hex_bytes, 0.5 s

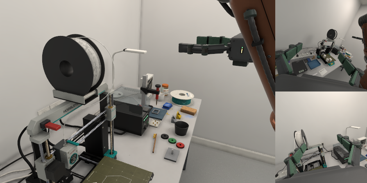R 169 86 601, -79 7 61, 60 -7 79, 123. L -35 168 -172, -45 7 89, 89 -4 46, 138. Camera 706, 1 39 92, 100 -4 0

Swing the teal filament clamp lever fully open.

63E812A5899F6FCB6F566800800800800800800000
